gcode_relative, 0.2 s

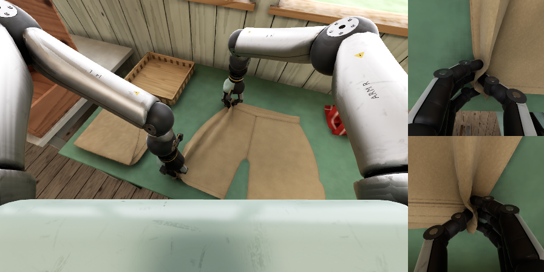R 652 -132 20, -1 0 -100, 32 95 0, 3, tips 0 -13 144, 23 0 145, 0 7 147, -23 0 145. L 313 110 20, 0 0 -100, -38 -93 0, 2, tips 0 11 144, 23 1 144, 0 -9 147, -23 5 142. Base. Head 0 60. Camera 121 0 620, 49 0 -87, 0 -100 0

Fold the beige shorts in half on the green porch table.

T1 G91 G1 X-0.1 Y-0.3 Z0.0 A0.0 B0.0 C0.0 S0.0
T1 M100 (thumb) 0.0 1.4 -0.1
T1 M100 (middle) 0.0 -1.2 -0.3
T2 G91 G1 X0.0 Y0.0 Z0.0 A0.0 B0.0 C0.0 S0.2
T2 M100 (thumb) 0.0 1.0 0.3
